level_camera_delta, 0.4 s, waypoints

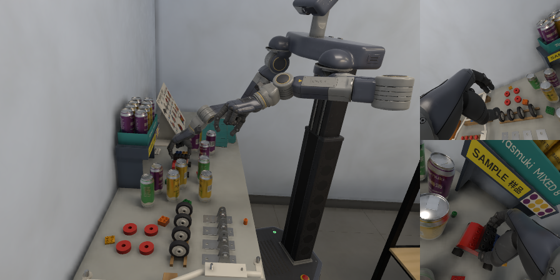R -99 654 1229, 1 100 -2, -100 2 6, 57, tips 15 11 124, 24 83 126, 7 83 125, -11 42 56, -22 41 51. L 75 374 905, -36 93 -10, 90 37 25, 41, tips 15 -19 124, 24 -75 126, 7 -75 126, -10 -40 66, -21 -39 60. Base. Camera 1568, 3 42 91, 100 -6 0

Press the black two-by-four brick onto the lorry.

R500502500500500500485t504540489i497478496m499480495r500500500l501499501 L500500500500500500501t500501500i500500500m500500500r500500500l500500500 B500500500
